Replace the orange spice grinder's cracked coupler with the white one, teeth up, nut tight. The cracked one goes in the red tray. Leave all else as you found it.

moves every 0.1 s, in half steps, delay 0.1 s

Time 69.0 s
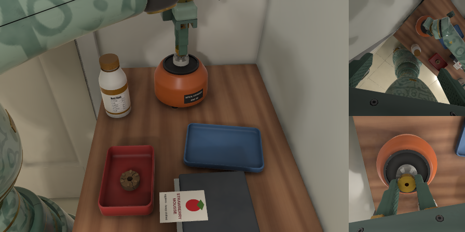C544 R505599412500600501520501402027e494530342 L470484429506600504554500416110e410472414

hold
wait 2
R498496499
hold
R498496499
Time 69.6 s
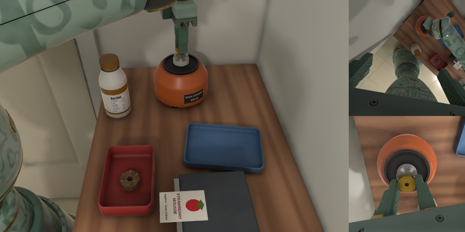C544 R505598412500600501520500402027e494530342 L470483429506600504554500416110e410471414

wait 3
R500500500
R498504499
R498508499
R498510499
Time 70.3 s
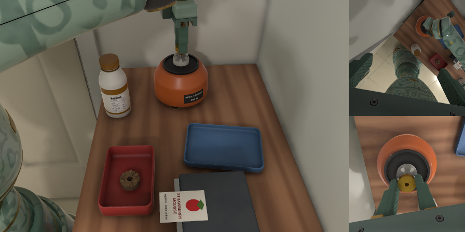C544 R505598412500600501520500402027e494530342 L470483429506600504554500416110e410471414

R498508499
R500508500
R500508500
R498508499
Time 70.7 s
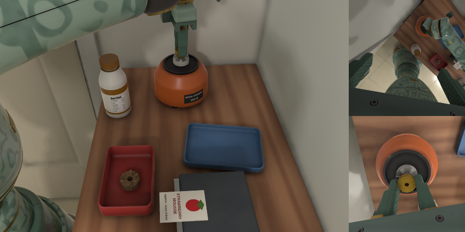C544 R505600412500600500520500402028e494531342 L470483429506600504554500416110e410471414

R500498500
hold
hold
hold
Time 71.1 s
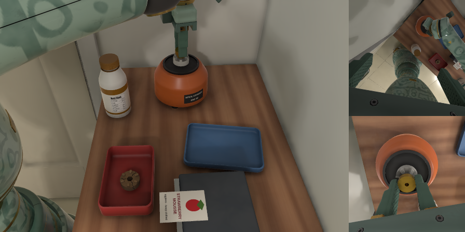C544 R505601412500600501520500402027e494531342 L470484429506600504554500416110e410472414

hold
hold
R500498500500546500500
R500498500500592500500
R500498500501612498500
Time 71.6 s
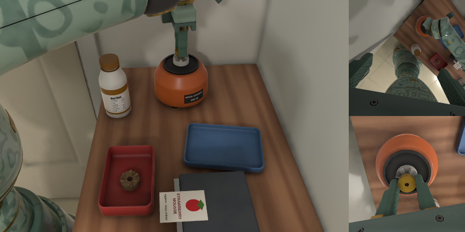C544 R505601412500600500508500400027e494531342 L470483429506600504554500416110e410471414

R500498500501614498500
R500498500501614498500
R500498500501614498500
R500498500501614498500
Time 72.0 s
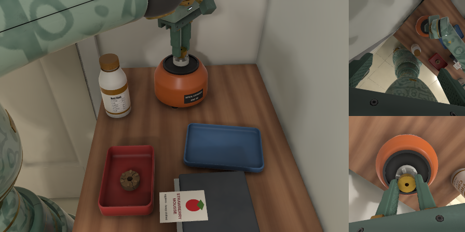C544 R505601412500600500432500427027e494532342 L470483429506600504554500416110e410471414

R500498500501614498500
R500498500502612496500
R500498500500612496500
R500498500499614497500
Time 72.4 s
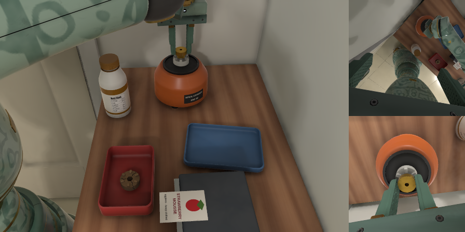C544 R505601412500600500400500501027e494533342 L470483429506600504554500416110e410471414

R499500502501614498500
R497500501501614498500
R498500499501614498500
R497500501501614498500e502516501
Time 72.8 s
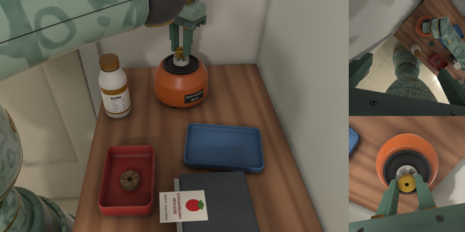C544 R505601412500600500434500575027e494535342 L470483428506600504554500416110e410471414

R497500501500614500500
R497500501500614500500
R497500501500614500500
R497500501500614500500
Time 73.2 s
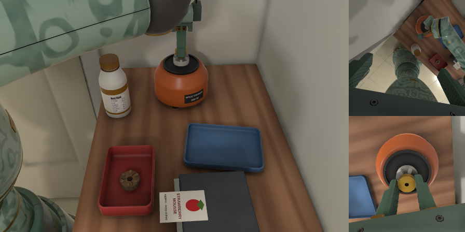C544 R505601412500600500511500599027e494538341 L470483428506600504554500416110e410471414

R497500501500608500500
R497500501500582500500
R497500501500554500500
R497500501501542498500
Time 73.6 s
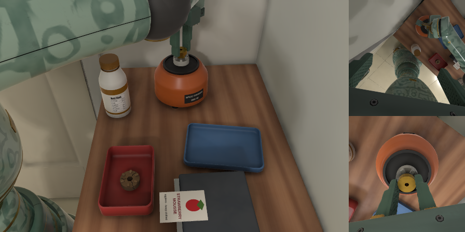C544 R505601412499600500575501566027e494539341 L470483428506600504554500416110e410471414

R497500501501538498500
R497500501500536500500
R497500501500542500500
R497500501501568498500
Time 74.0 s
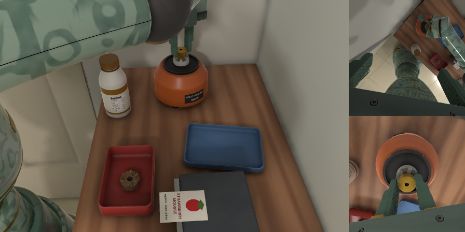C544 R505601412499600500591501542027e494540341 L470483429506600504554500416110e410471414

R497500501503588499500
R497500501502564501500
R497500501500526500500
hold
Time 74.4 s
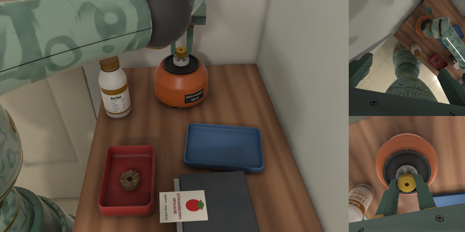C544 R505601412499600501600501493027e495542341 L470483428506600504554500416110e410471414

hold
R497500501500498500510
hold
hold
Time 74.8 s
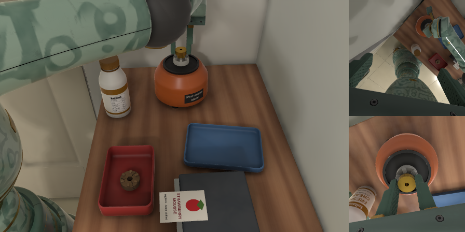C544 R505601412500600500600500491036e494542341 L470483429506600504554500416110e410471414

hold
R498500499500492500500
R498498499500454500500
R498498499500412500500
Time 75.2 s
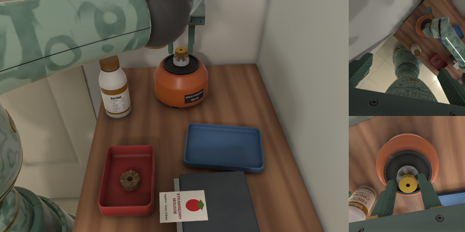C544 R504601412500600500600500493037e494542341 L470483429506600504554500416110e410471414

R499498497499390502500
R501498498499386502500
R500500500499386502500
R500498500500386500500
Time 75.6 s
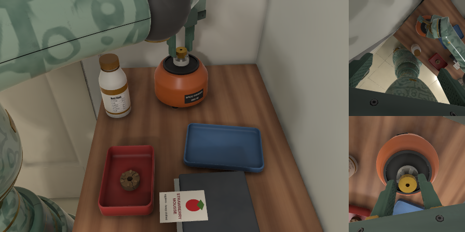C544 R504601412499600500579501561037e494539341 L470483429506600504554500416110e410471414

R498498499500386500500
R499498497500388500500
R498498499499386502500
R500500500499386502500
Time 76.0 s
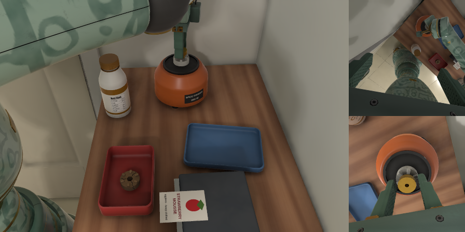C544 R504601412500600500508500600037e494537341 L470483429506600504554500416110e410471414

R500500500500386500500
R500498500500388500500
R500498500499388502500
R500498500499386502500
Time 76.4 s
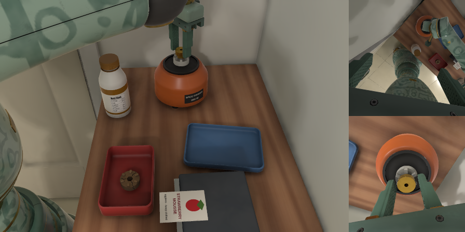C544 R505601412500600499432501573037e494535342 L470483429506600504554500416110e410471414

R498500499500386500500
R498498499500386500500e502500496
R501498498499386502500
R501498498499386502500
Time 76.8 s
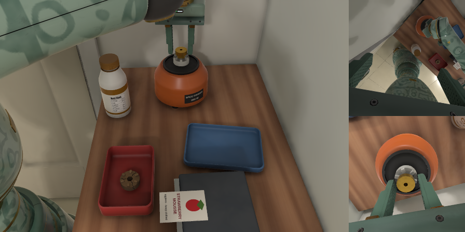C544 R504601412501600500400501499037e494533342 L470484429506600504554500416110e410471414

R500500500500386500500
R500500500500386500500
R498498499499388502500
R498498499499386502500
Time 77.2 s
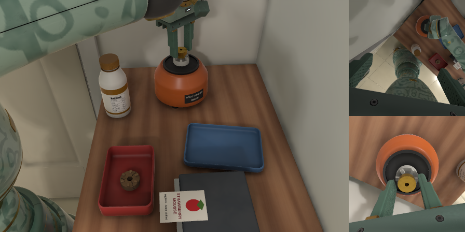C544 R505601412501600500434501425037e494532342 L470484429506600504554500416110e410471414

R498498499499386502500
R500498500499394502500
R500498500500434500500
R500500500500474500500
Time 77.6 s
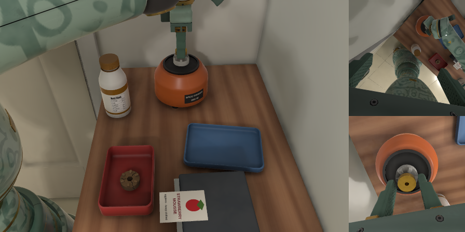C544 R505601412500600500509500400037e494531342 L470483429506600504554500416110e410471414

hold
hold
R498498499500502500486
hold
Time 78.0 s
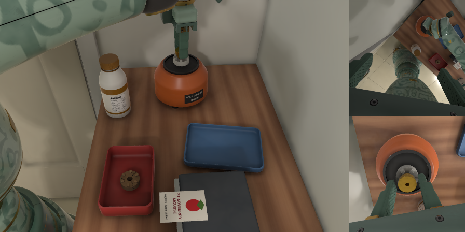C544 R505601412500600501520501402037e493531342 L470483429506600504554500416110e410471414

hold
hold
hold
hold
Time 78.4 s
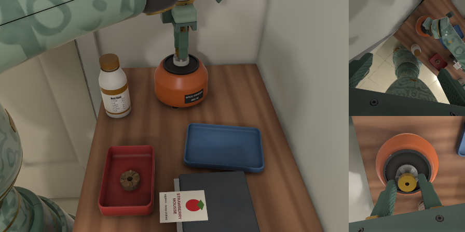C544 R504601412500600500520501402032e493531342 L470483429506600504554500416110e410471414

R500500500500508500500
R500500500501546498500
R500500500501588498495
R500500500500608500500
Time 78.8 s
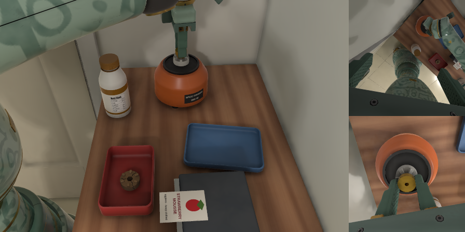C544 R505601412500600501506501400028e494531342 L470483429506600504554500416110e410471414

R500500500500612500500
R500500500501614498500
R500500500501610498500
R500500500501584498500
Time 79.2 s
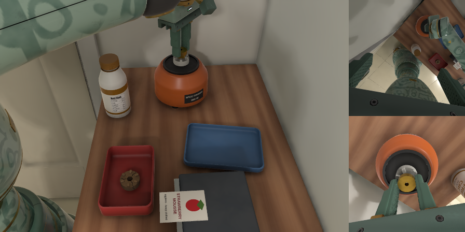C544 R505601412500600500432500427028e494532342 L470483429506600504554500416110e410471414

R498500499501554498500
R498500499501540498500
R500500500501538498500
R500500500500538500500
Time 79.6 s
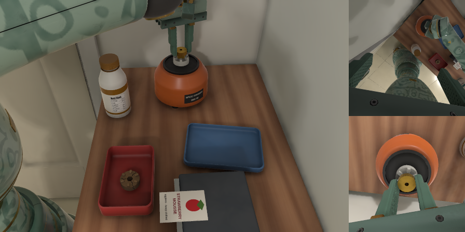C544 R505601412500600500406500466028e494532342 L470483429506600504554500416110e410471414

R498500499501542498500
R498500499501568498500
R500500500501596498500e503512499
R500500500499610497500
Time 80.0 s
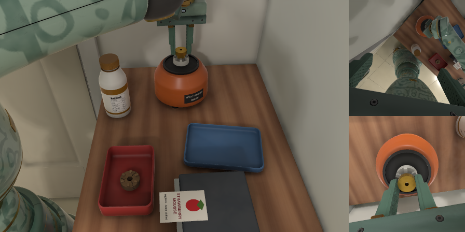C544 R505601412500600500400500503028e494533342 L470483429506600504554500416110e410471414

R498500499499608497500
R498500499501582498500
R498500499501554498500
R498500499500540500500
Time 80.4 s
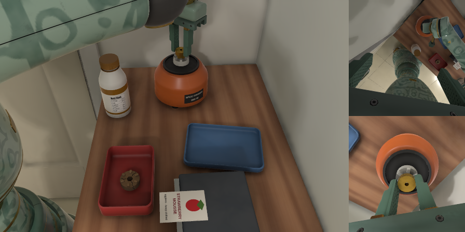C544 R505601412500600500427500568028e494535342 L470483429506600504554500416110e410472414

R498500499500538500500
R498500499498538499500
R498500499498542499500
R498500499500568500500
